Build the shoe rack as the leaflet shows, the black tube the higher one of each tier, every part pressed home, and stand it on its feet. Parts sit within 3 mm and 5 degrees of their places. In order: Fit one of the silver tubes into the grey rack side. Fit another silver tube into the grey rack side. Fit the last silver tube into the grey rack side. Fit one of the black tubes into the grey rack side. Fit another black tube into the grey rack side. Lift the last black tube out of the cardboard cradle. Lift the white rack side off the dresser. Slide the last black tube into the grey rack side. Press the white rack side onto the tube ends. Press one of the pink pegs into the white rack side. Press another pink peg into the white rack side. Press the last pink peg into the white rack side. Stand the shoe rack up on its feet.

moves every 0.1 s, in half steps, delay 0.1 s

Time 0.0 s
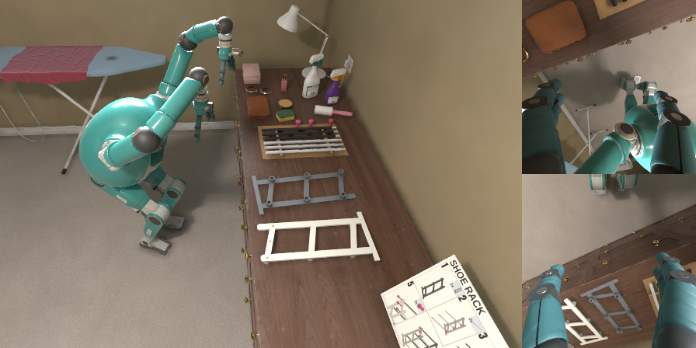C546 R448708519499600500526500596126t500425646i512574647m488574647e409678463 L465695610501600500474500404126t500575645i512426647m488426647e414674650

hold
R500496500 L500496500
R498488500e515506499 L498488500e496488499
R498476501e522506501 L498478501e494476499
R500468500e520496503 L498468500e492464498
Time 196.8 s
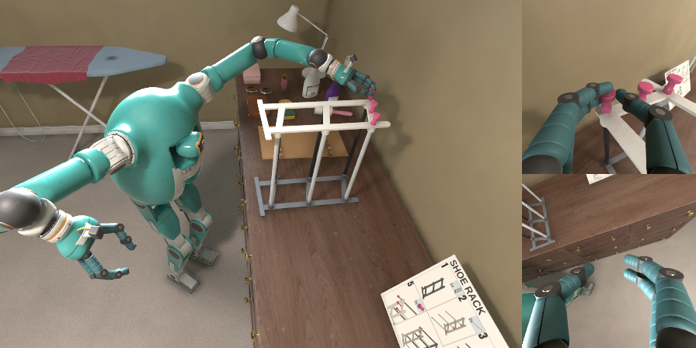C546 R430663343558581505489514402042t500470646i512529646m488529646e348662372 L609652515584525451449504414009t500517646i512497645m488484648e505652592

L502512500
L502514500t500498500
Lt500497500e498496501
Lt500496500
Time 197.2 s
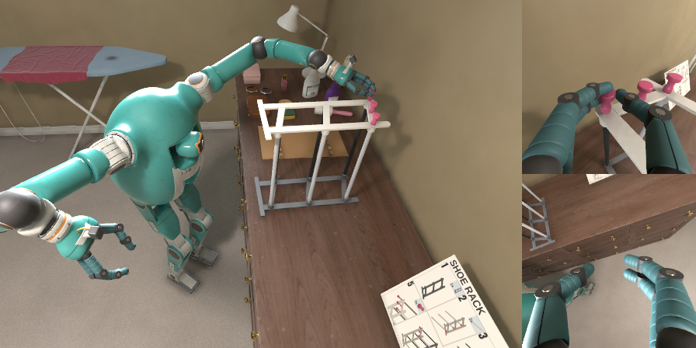C546 R430663343558581505489514402042t500470646i512529646m488529646e348662372 L609652515584524451449504414009t500517646i512497645m488484648e505652592

Lt500494499
Lt500494499
Lt500493498
L503514505
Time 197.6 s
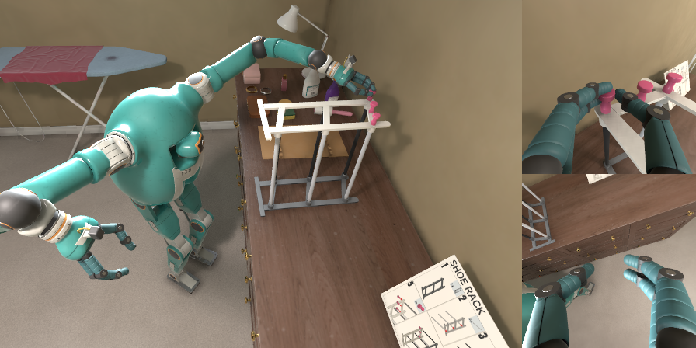C546 R430663343558581505489514402042t500470646i512529646m488529646e348662372 L609652515584524451449504414009t500516646i512496645m488483648e505652592

L502518507
L502520507
L503524505
L503524505t500501498
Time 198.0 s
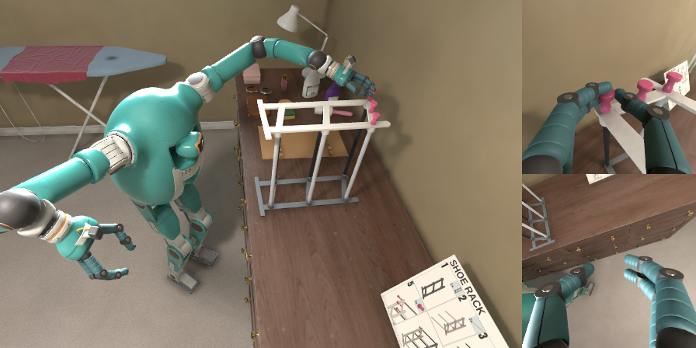C546 R430663343558581505489514402042t500470646i512529646m488529646e348662372 L609653515584523451449504414009t500515646i512496645m488483648e504652592

L505528505
L505530503t500501497
L505532503t500498498i500498501
L505534505t500495498i500498501
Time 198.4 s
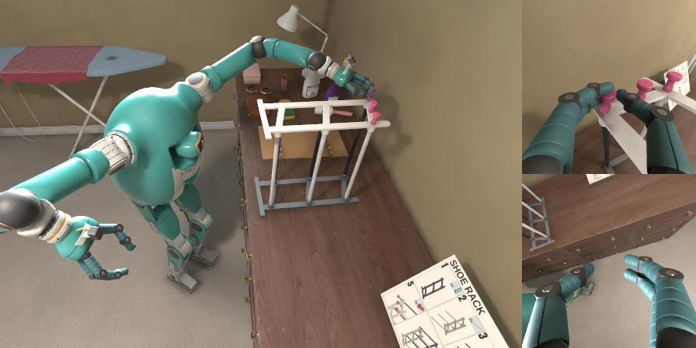C546 R430663343558581505489514402042t500470646i512529646m488529646e348662372 L608653515584522451449504414010t500518644i512499644m488484648e504652593

L507538506t500493500i500499501
L507540506
R504500501 L504502501500500500500t500497501
Lt500497501
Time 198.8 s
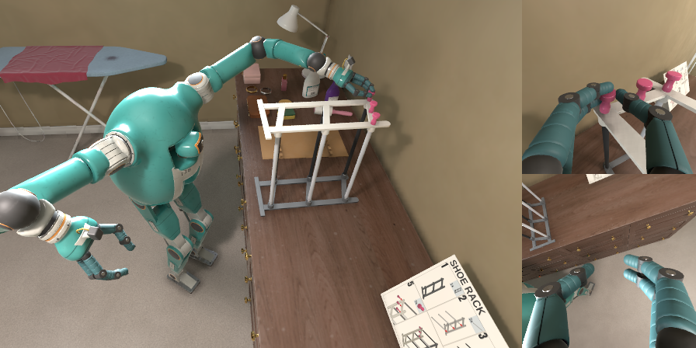C546 R430663342558581505489514402042t500470646i512529646m488529646e348662372 L608653515584521450448504414009t500517646i512498645m488483648e504653593

Lt500496500
L501504502t500495499
Lt500494498
Lt500493496
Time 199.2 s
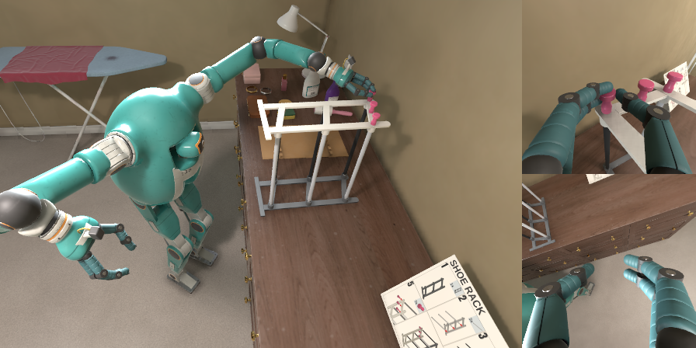C546 R430663343558581505489514402042t500470646i512529646m488529646e348663372 L609653515584521450448504414009t500517647i512497645m488484648e504653593

hold
hold
hold
L501504502
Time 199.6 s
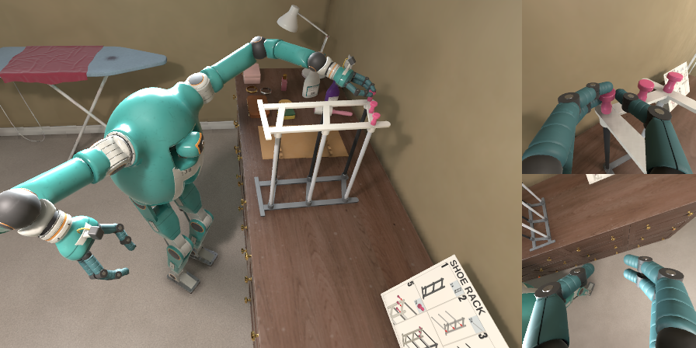C546 R430663343558581505489514402042t500470646i512529646m488529646e348662372 L609653515584521450448504414009t500516645i512497645m488484648e504653593

hold
hold
L500504502501500502500
L500506502503498505500
L499510504504498507500
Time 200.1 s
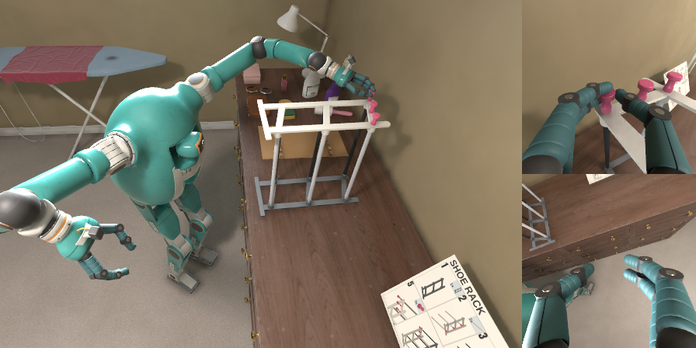C546 R430663343558581505489514402042t500470646i512529646m488529646e348662372 L609653515584523451449504414009t500516645i512497645m488483648e504652593

L501514504t500499500
L501518504
L503522503501498502500
L503526503t500497499i500499500
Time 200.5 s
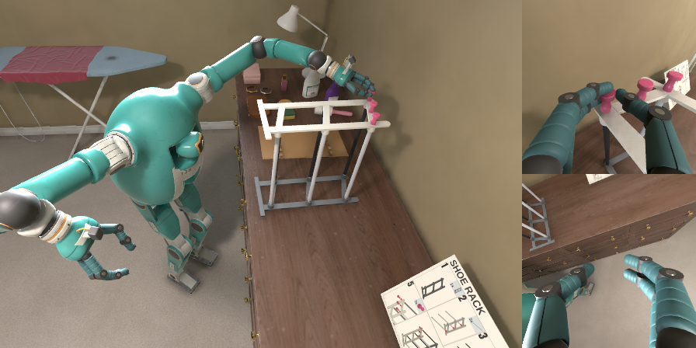C546 R430663343558581505489514402042t500470646i512529646m488529646e348662372 L608653515584523451449504414009t500517646i512498645m488484648e504652592

L503528503t500495499
L505532505t500494499i500498501
L505534505
L507536506
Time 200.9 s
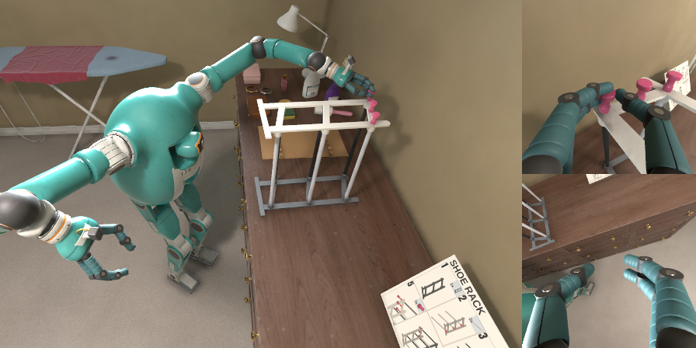C546 R430663342558581505489514402042t500470646i512529646m488529646e348662372 L608653515584522451449504414009t500516646i512498645m488482648e504653593

L507540504
L507542504
L507546506
L509550506t500500498
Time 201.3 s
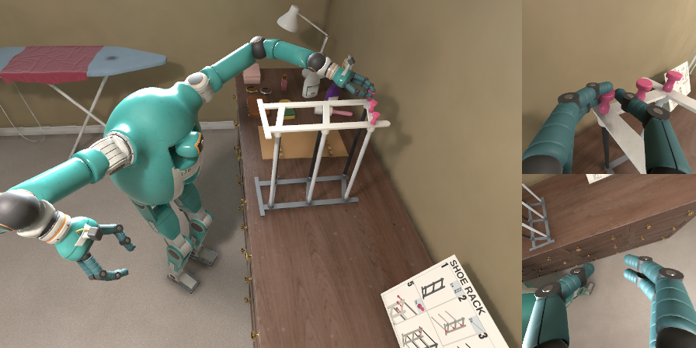C546 R430663342558581505489514402042t500470646i512529646m488529646e348662372 L608654515584522451449504414009t500516646i512497645m488483648e505653593

L509548506
L507550506t500500497
R506500501 L506504501500500500500
Lt500498498
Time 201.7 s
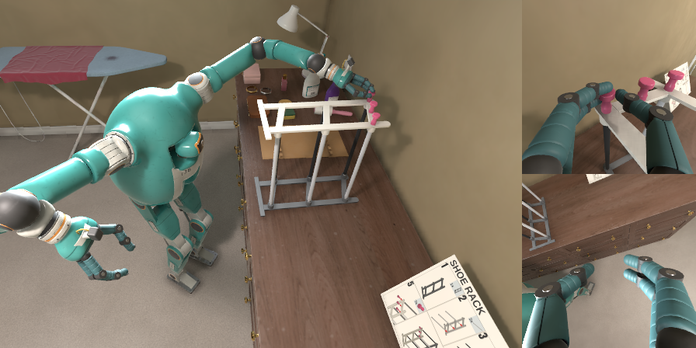C546 R430664342558581506489514402042t500470646i512529646m488529646e348662372 L609654515585520451449504414009t500517644i512498645m488484648e505654593

Lt500496500
L500504500501500502500
hold
hold
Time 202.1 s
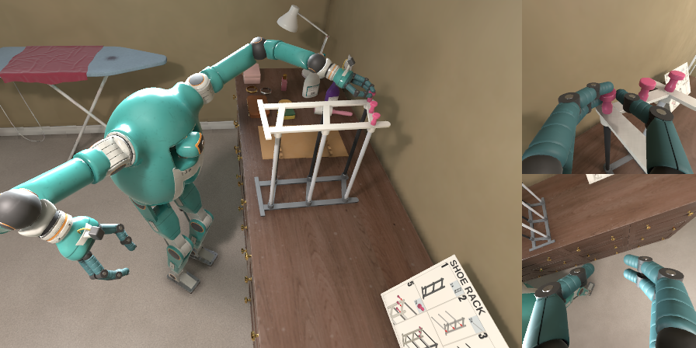C546 R430663343558581505489514402042t500470646i512529646m488529646e348663372 L609654515584521451449504414009t500517645i512498645m488484648e504654593

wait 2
L502502499
hold
Lt500499501
Lt500498501
Lt500497501
Lt500495500
Lt500508500i500501500m500493500
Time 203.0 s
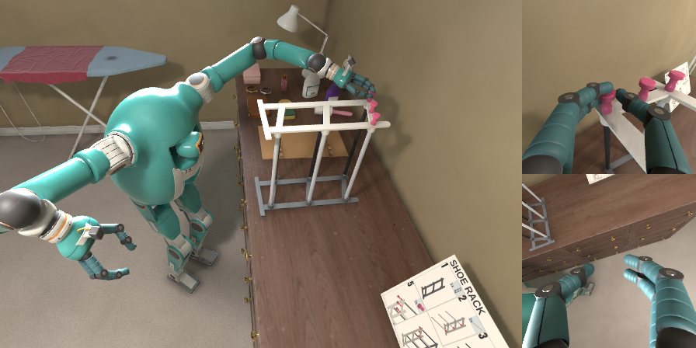C546 R430663343558581505489514402042t500470646i512529646m488529646e348663372 L609654515584521451449504414009t500517647i512497645m488484648e504653593

Lt500506498i500501500m500494499
hold
L502504500t500508499m500494500
Lt500511500i500499500m500491501
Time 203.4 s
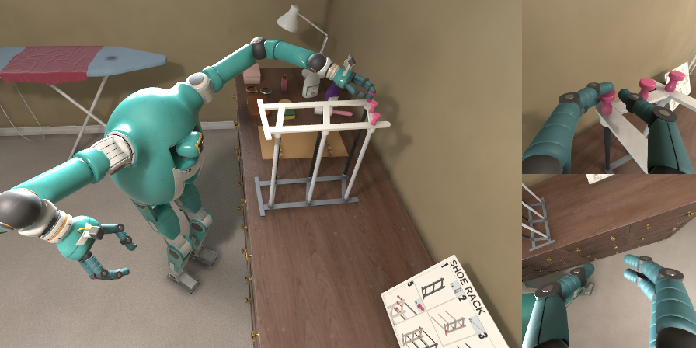C546 R430663343558581505489514402042t500470646i512529646m488529646e348663372 L609654515584521451449504414018t500524645i512498645m488478647e505653593

Lt500509501m500491501
hold
hold
hold
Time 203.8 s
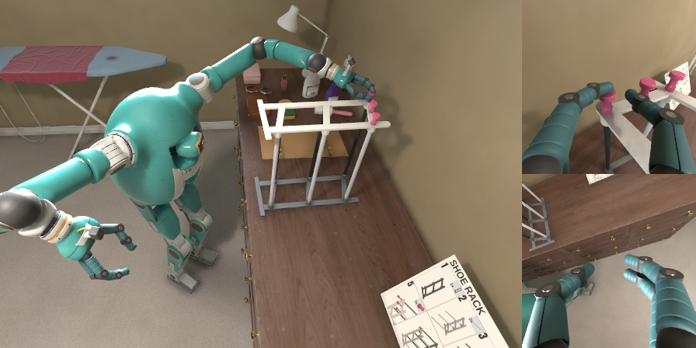C546 R430663343558581505489514402042t500470646i512529646m488529646e348663372 L609654515584521451449504414032t500532646i512498645m488469648e505653593

hold
L485496511t500496499i500470501m500503498
L465488524i500465500
L447482539499498504500i500464499
L433482545498496510500i500489500
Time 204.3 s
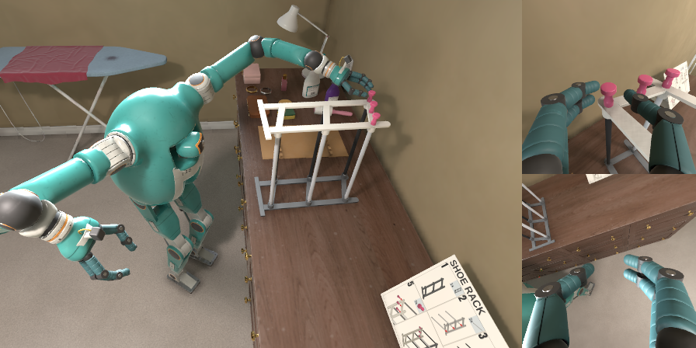C546 R430663343558581505489514402042t500470646i512529646m488529646e348663372 L603652520585522451449503414042t500529645i512468646m488472646e499653599

L422492551495494519500i500503501
L415502553495492528500i500509501
L411514552500492533500
L411522552506494532500
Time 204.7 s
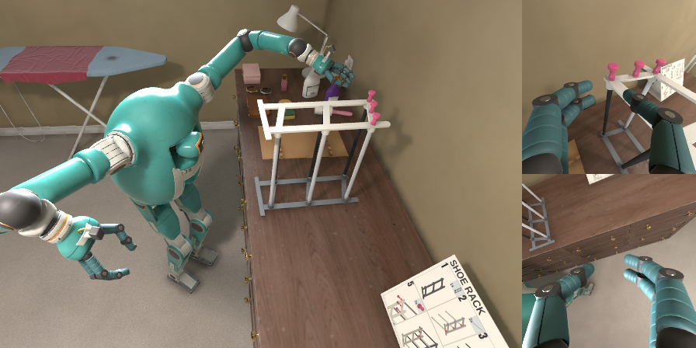C546 R430663343558581505489514402042t500470646i512529646m488529646e348663372 L584653532582536456455493411040t500529645i512471646m488473646e486652609

L410530548511496530500
L409536544513496524500
L410540538513496522500e445512530
L413540534511498521500e451516525
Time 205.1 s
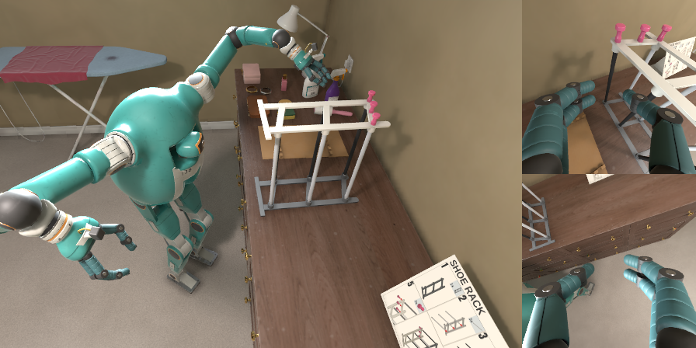C546 R430663343558581505489514402042t500470646i512529646m488529646e348662372 L564661542575554463460493409039t500529645i512472646m488473646e473653617

L423536529511502523500
L437534524508506525500
L453526515505506520500
L467518510504504515500
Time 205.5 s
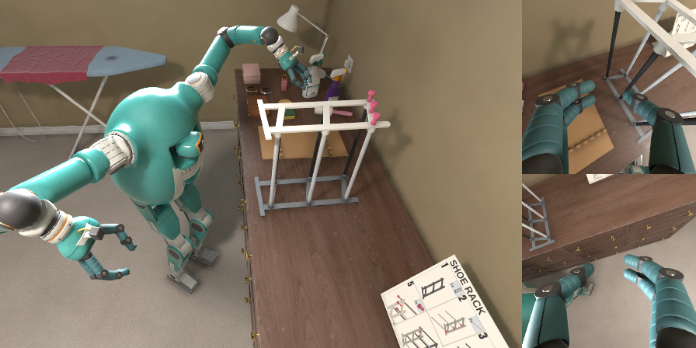C546 R430663343558581505489514402042t500470646i512529646m488529646e348662372 L550668548565567464458492409039t500529645i512472646m488473646e465655620

L483510504504502509500
L496504501
hold
L500500500
B500500501
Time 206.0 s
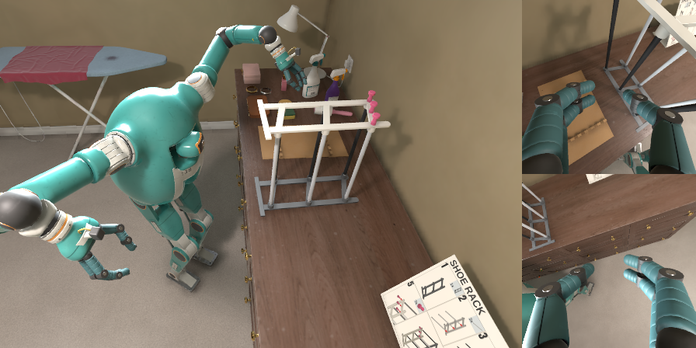C546 R430663343558581505489514402042t500470646i512529646m488529646e348662372 L548670549562570465458492410039t500529645i512472646m488473646e465655620

B501498507
B503495519
B505491534
B506488547
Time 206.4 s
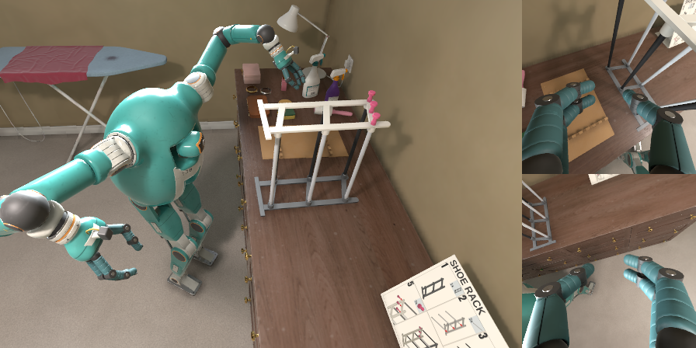C546 R439663342558581508495514401042t500470646i512529646m488529646e355662366 L544669554564570468463492407039t500529645i512472646m488473646e458655621

B508485557
B510483565
B511482571
B511482573
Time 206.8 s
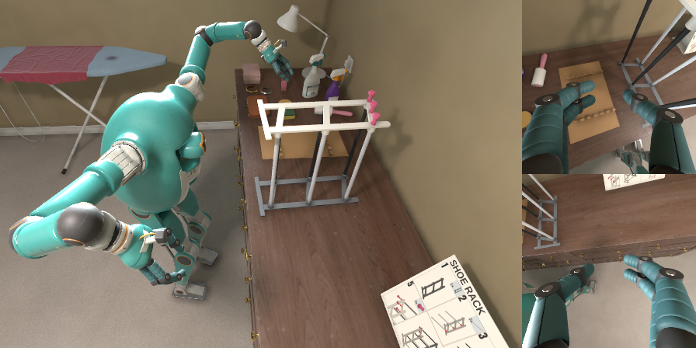C546 R468663342555581519513514402042t500470646i512529646m488529646e382662351 L532669571569570481481492402039t500529645i512472646m488473646e434655620

B510482573
B510482569
B509484563
B508486555
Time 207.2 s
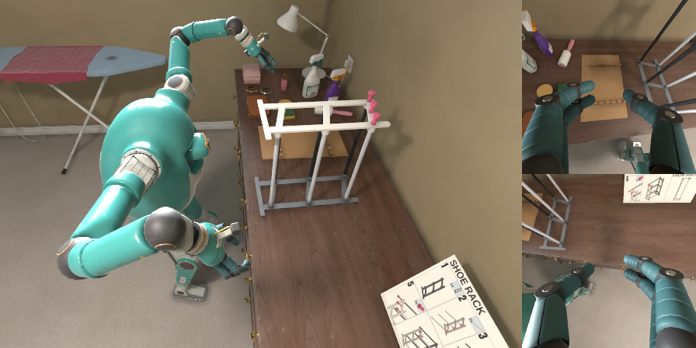C546 R501663350549581531534514407042t500470646i512529646m488529646e414662340 L514669586571570496502492400039t500529645i512472646m488473646e408655614

B506489544
B504492532
B502496518
hold
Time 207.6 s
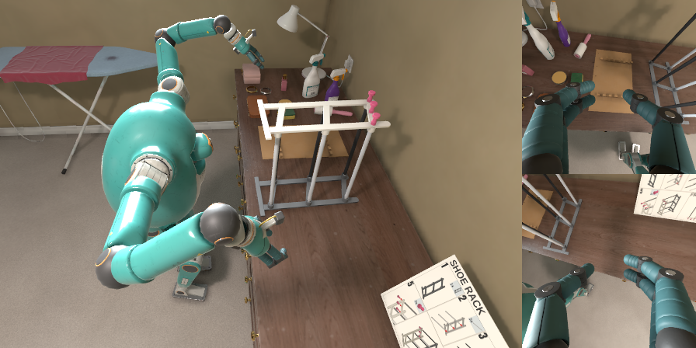C546 R516663356546581535543514411042t500470646i512529646m488529646e430662337 L505669592571570503513492401039t500529645i512472646m488473646e396655609

hold
hold
hold
hold
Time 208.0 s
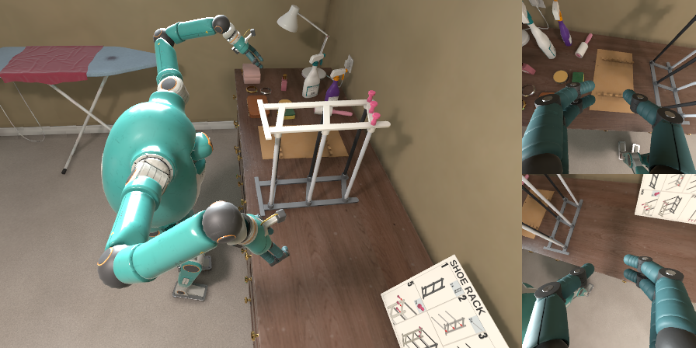C546 R515663356546581535543514411042t500470646i512529646m488529646e430662337 L505669593571570503513492401039t500529645i512472646m488473646e397655610

R487514509501496494500t500502499i500499500m500499500 L517504490499504494500t500499500i500501500m500501500
R474530521503494486500t500508498i500495499m500495499 L538508478499508487500t500495499i500504499m500504499
R468542529505492479500t500503499i500498500m500498500 L555512468498512483500t500498500i500501500m500501500
R469552534508490475500t500508498i500493499m500494499 L565516460497514479500t500501500
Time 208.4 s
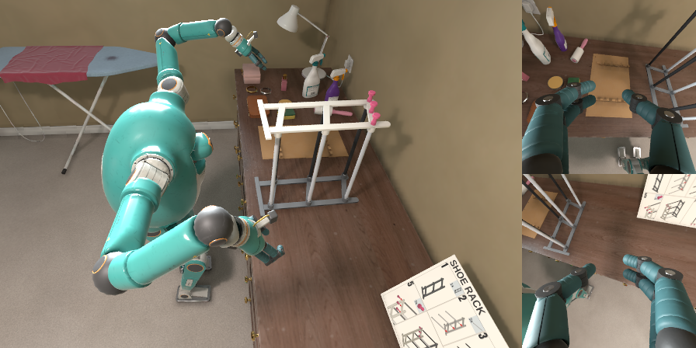C546 R511669360552576539548512413034t500475644i512526646m488526646e423672335 L512671588576565499507490401034t500526645i512474646m488475646e399655610

R490566535511488474500t500497501i500501501m500501501 L577522453496518474500m500498501
R519574533513486472500 L583526448496520472500
R550574531515486473500 L582532442496524474500
R571568528518488476500m500501500 L579540439494528474500
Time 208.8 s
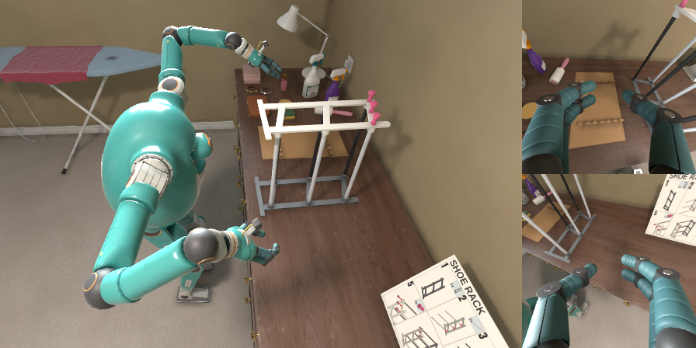C546 R514684368562560550558508419037t500473645i512526647m488527647e416689335 L530676576586549484489488401038t500528645i512474646m488473647e410653612

R577558539520486478500 L569546438494530476500
R573552555523482481500e544534505 L559552434495532480500
R566546568525480481500e550540508 L550558430496532483500
R558540574525478483500e559548512 L542560428496532483500
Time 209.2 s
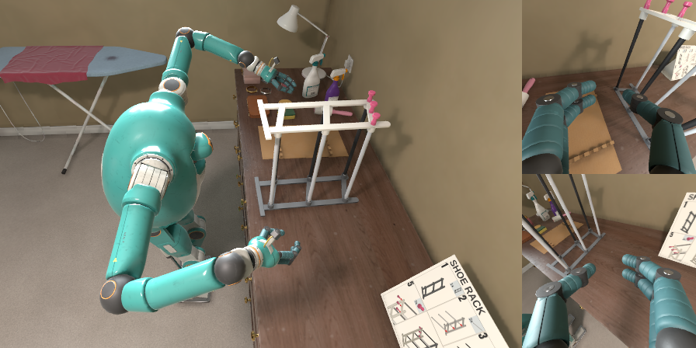C546 R530695379562541567569512428038t500472645i512527647m488527647e424697336 L543687561586535462464487407038t500528645i512474646m488473647e425655612

R553536579523478483500 L531562425498532483500
R549534578520478486500e535536515 L522564427500530484500e566546500
R544526583518476486500e572560532 L522554425498530483500e570540492
R544530589515474489500e587580550 L529560423499534487500e585532482
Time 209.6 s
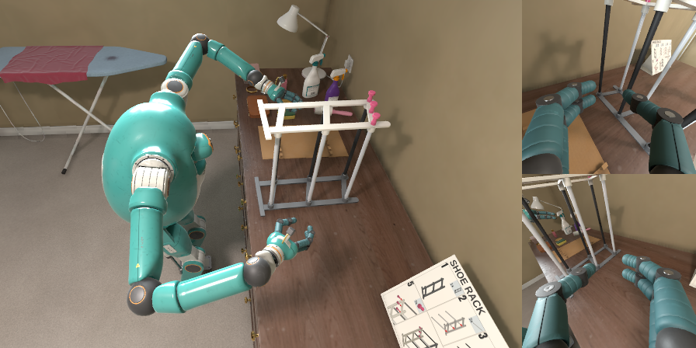C546 R541702397553522582582513444038t500472645i512527647m488527647e439709340 L549700544578524442442492419038t500528645i512474646m488473647e441663611

R547526596513474489500e590564555 L539552425499534487500e592520469
R543530595508472492500 L542556430498534489500e598518460
R538528596506472493500 L539546440500532490500e589516456
R538524598504472493500 L533534450500528492500e574516456
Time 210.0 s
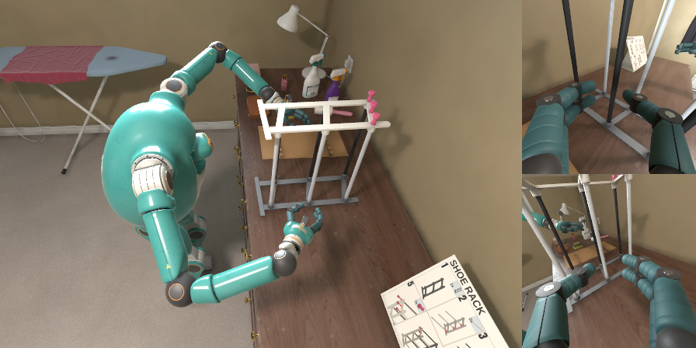C546 R550708419536512593592511463038t500472645i512527647m488527647e458720352 L557711528562518424423497436038t500528645i512474646m488473647e461667603

R535520599502472492500 L528522462499520494500
R535524599499470494500 L522524470501514496500
R534520597498472493500 L512510484500508498500
R532520596498472493500
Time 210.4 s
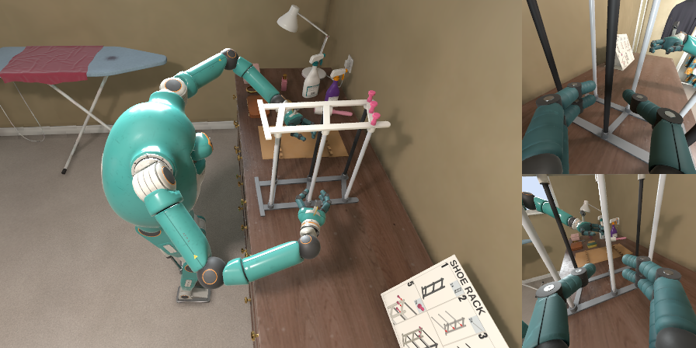C546 R558712441514510598599505485038t500472645i512527647m488527647e478723369 L561715521553516417416500446038t500528645i512474646m488473647e471670596

R529518585498474493500 L500500500
R524516572497478495500
R519512556499484496500
R515508541499490498500
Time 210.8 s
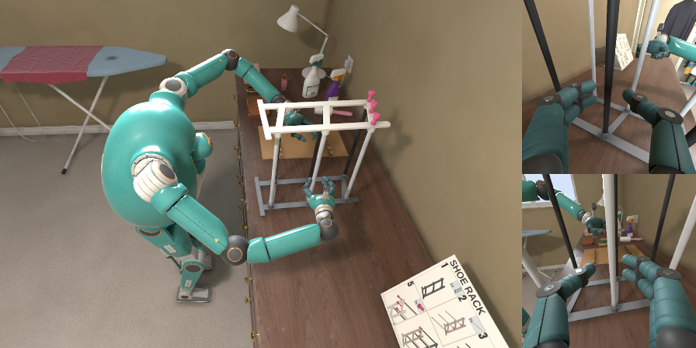C546 R563715457498511599600501502038t500472645i512527647m488527647e491719385 L561716521553516417416500446038t500528645i512474646m488473647e471670596

R508506525499494498500
hold
R500500500500500500500
hold
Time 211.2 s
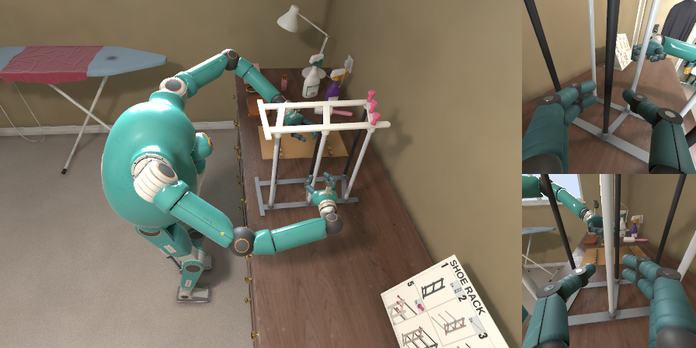C546 R564716460495511599600500505038t500472645i512527647m488527647e494718388 L561715521553516417416500446038t500528645i512474646m488473647e471670596

hold
hold
R501506513 L509502488
R502512527 L521506474
R501514539 L527510463
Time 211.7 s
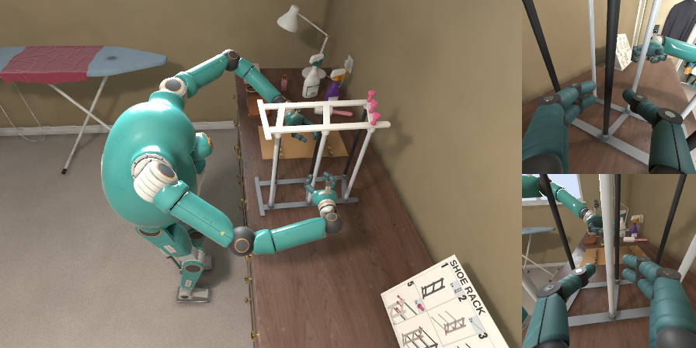C546 R564717463495511599600500505038t500472645i512527647m488527647e494718390 L563716519553516417416500446038t500528645i512474646m488473647e473671594

R499512545 L529510458
R497508538 L523508464
R497504528 L517504473
R498500516 L510502486
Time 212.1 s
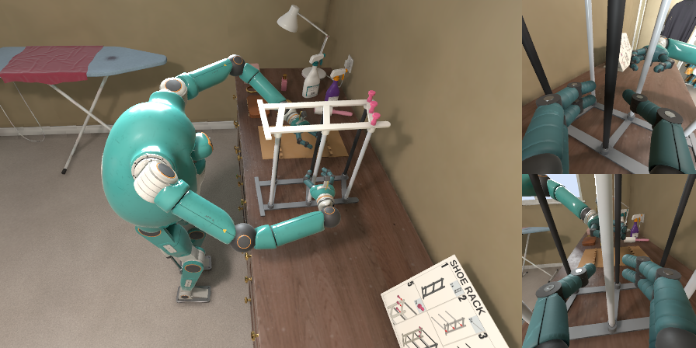C546 R564719471495511599600500505038t500472645i512527647m488527647e495720394 L568718511553516417416500446038t500528645i512474646m488473647e478673589

hold
R500500500
hold
Rt500504500i500495500m500496500 Lt500497501i500503501m500505500
Ri500494500m500495500 Lt500496501i500504501
Rt500505500m500495500 Lt500496500i500504500m500506500
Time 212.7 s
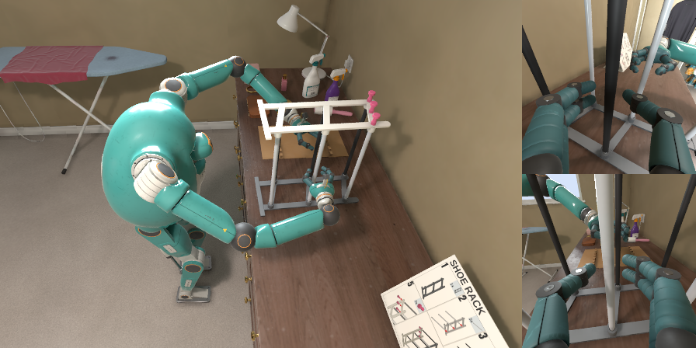C546 R564719472495511599600500505034t500474645i512525647m488525647e495720394 L569718510553516417416500446035t500527645i512475647m488475647e479674589

Rt500505500i500494500m500495500 Lt500494500i500506500m500506500
Rt500504500i500494500m500495500 Lt500494500i500506500m500505500
Rt500504500i500494500m500495500 Lm500506500
Rt500504500i500494500m500495500 Lt500495500i500506500m500506500
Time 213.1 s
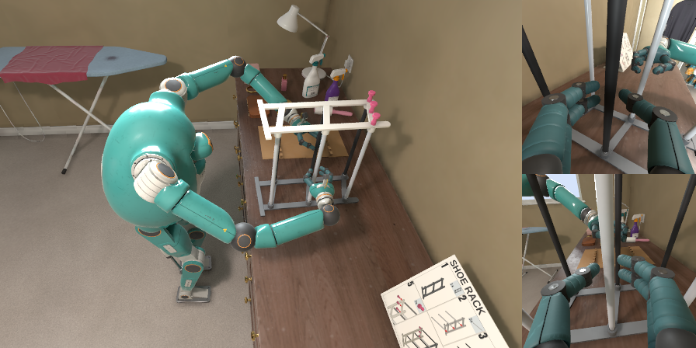C546 R564719472495511599600500505022t500479645i512518647m488519647e495720394 L569718510553516417416500446023t500521646i512481647m488481647e479674589

Rt500504500i500494500m500495500 Lt500494500i500506500m500506500
Rt500504500i500494499m500495500 Lt500494500i500506500m500506500
Rt500504500i500499499m500495500 Lt500499500i500506500m500506500
Rt500499500m500495500 Li500506499m500501499
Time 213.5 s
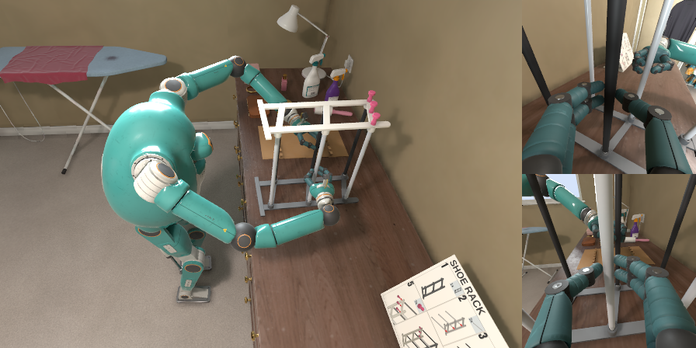C546 R564719471495511599600500505013t500484646i512514647m488514647e495720394 L569718510553516417416500446013t500517646i512487647m488487648e479674589

Rt500507497i500492497m500494498 Lt500490496i500507497m500507497
Rt500522489i500479491m500483492 Lt500473487i500517492m500519491
Rt500535478i500470484m500473484 Lt500461475i500527484m500529484
Rt500537475i500468482m500470482 Lt500460472i500530482m500532482
Ri500468482 L500500500i500531482
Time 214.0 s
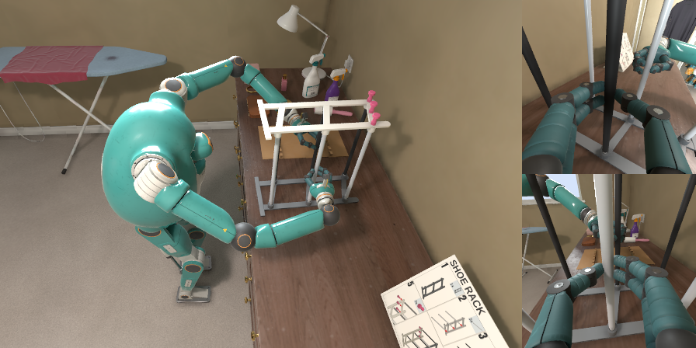C546 R564719472495511599600500505009t500486644i512512646m488512646e495720394 L569718510553516417416500446009t500514645i512489647m488488647e479674589

hold
Lt500462474
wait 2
R500494500 L500496502
R500490500 L500490500
R500482500 L502482500
R500476498 L500474500
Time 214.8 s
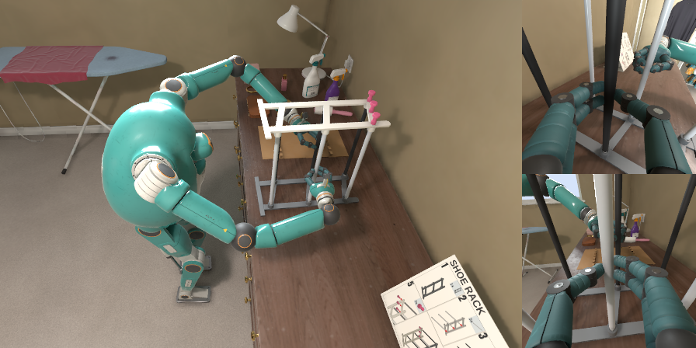C546 R564718472495512599600500505009t500486644i512512646m488512646e495720394 L569716510553517417416500446009t500514645i512489647m488488647e479673589

R498472500501500496500 L498470500499500496500
R498466500502500492500e503488488 L498464501500500492500
R500460500503500486500 L500454502501500486500
R500456498505500481500 L498450500503500480500
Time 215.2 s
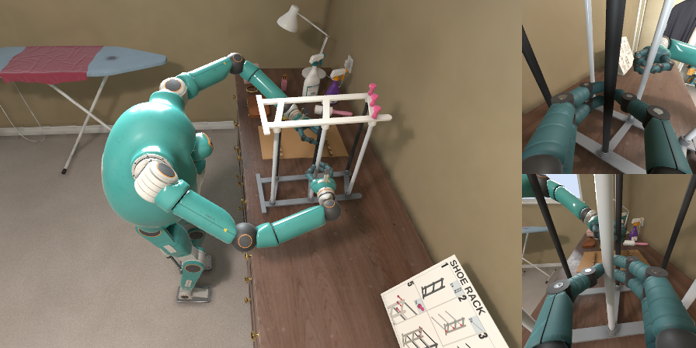C546 R564711472496511599600494505009t500486644i512512646m488512646e496717392 L569709510554514417416505446009t500514645i512489647m488488647e477670590

R498454500504500474500 L498446500504500474500
R498452500505500470500 L498444500503500470500
R498450500506500466500 L498440501504500466500
R498454500507500465500 L496444501505500464500
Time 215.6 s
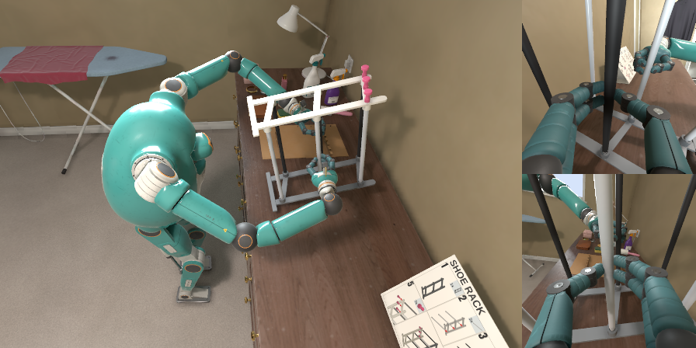C546 R564701472498508600596472504009t500486644i512512646m488512646e496716392 L569696510556504417419525447009t500514645i512489647m488488647e474670593

R500458498507500465500 L496450501505500464500
R500466498505500464500 L496456501505500464500
R500472500507500465500 L494462501505500464500
R498478500506498466500 L494468501505500464500
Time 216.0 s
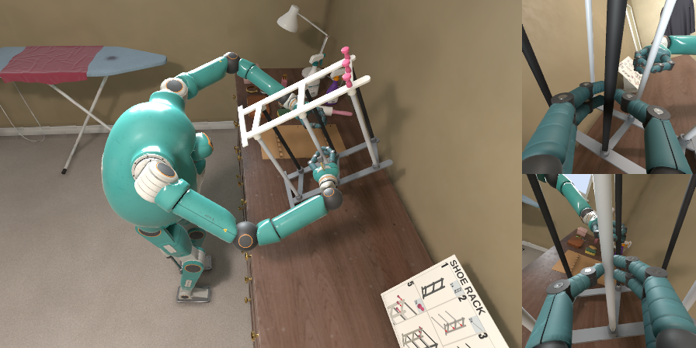C546 R564693472500505600585447502009t500486644i512512646m488512646e497715392 L568686510555492417430548448009t500514645i512489647m488488647e472674595

R500486500507498465500 L494476501505500464500
R500492500507500465500 L494484499505500464500
R500500498506500466500 L492492498505500464500
R500504498505500464500 L492498498505500464500
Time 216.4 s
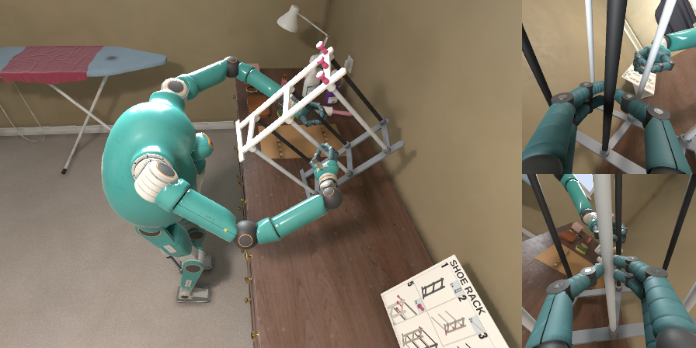C546 R564691472501500600567426500009t500486644i512512646m488512646e497717394 L566683510551480416446568450009t500514645i512489647m488488647e472680595

R500512500505500464500 L492504500504500466500
R500520500506498466500 L492512500504500466500
R500526500506498466500 L492520500505500464500
R500530498507500465500 L492526498507500465500e510532486
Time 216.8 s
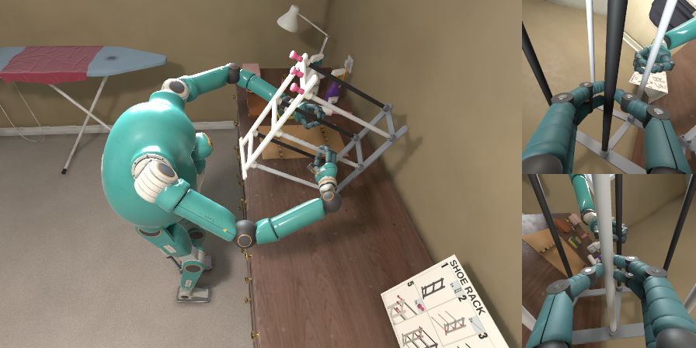C546 R565695472500497600545411497009t500486644i512512646m488512646e496720397 L564685510544470416466582453009t500514645i512489647m488488647e474688594

R500538498507500465500 L490532498507500465500e510532484
R500542500505498464500 L490538498504500466500t500462475i500531481m500532481e511538482
R500546500504498468500 L492544500504500468500
R500546500505500470500 L492544500503500470500
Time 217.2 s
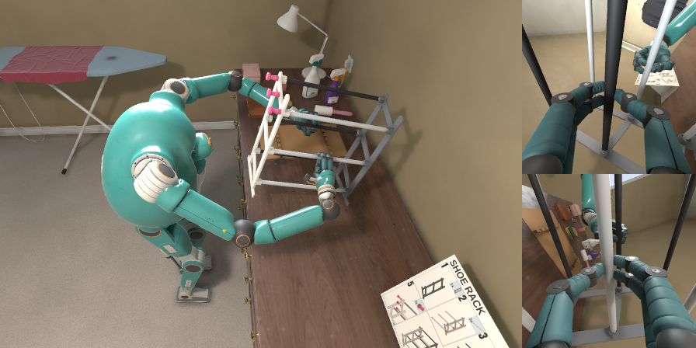C546 R565704472499493600520402493009t500486644i512512646m488512646e494724401 L562694509535463414488589456009t500514645i512489646m488488646e476696590

R500542500504500474500 L492540498504500474500
R499538498503498478500 L494538499503500478500
R499532498502498484500 L496530499502500484500
R500528500500500490500 L496526499500500490500
